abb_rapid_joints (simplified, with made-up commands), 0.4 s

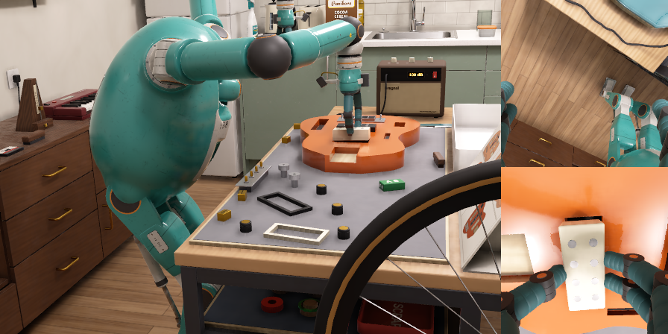R joints 102 67 -66 105 94 -95 -19, 499 -199 945, 3 -3 -100, 16 99 -3, 31, tips 0 -24 144, 12 24 146, -12 24 146. L joints 75 139 -48 122 -54 85 -57, 289 452 1055, 0 0 -100, 34 -94 0, 126, tips 0 75 145, 12 -74 147, -12 -74 147. Torso joints 419. Base. Camera 468 -1771 1324, -14 95 -29, 99 13 -4
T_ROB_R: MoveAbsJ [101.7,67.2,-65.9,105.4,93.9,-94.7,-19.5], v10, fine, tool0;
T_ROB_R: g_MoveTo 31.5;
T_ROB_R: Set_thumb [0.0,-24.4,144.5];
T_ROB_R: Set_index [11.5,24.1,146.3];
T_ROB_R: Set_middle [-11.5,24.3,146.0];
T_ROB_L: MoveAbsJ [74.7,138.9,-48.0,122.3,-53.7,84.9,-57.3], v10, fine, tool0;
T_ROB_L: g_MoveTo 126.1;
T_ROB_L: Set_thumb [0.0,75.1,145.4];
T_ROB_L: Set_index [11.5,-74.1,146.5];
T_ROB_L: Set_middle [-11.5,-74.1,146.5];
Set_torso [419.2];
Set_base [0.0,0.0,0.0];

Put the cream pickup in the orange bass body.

T_ROB_R: MoveAbsJ [100.8,67.0,-65.7,105.8,94.4,-93.8,-19.0], v20, fine, tool0;
T_ROB_R: g_MoveTo 16.6;
T_ROB_R: Set_thumb [0.0,5.3,131.6];
T_ROB_R: Set_index [11.5,-0.8,137.3];
T_ROB_R: Set_middle [-11.5,-0.6,136.1];
T_ROB_L: MoveAbsJ [74.7,138.9,-48.0,122.3,-53.7,84.8,-57.3], v10, fine, tool0;
Set_base [0.0,-0.2,0.0];
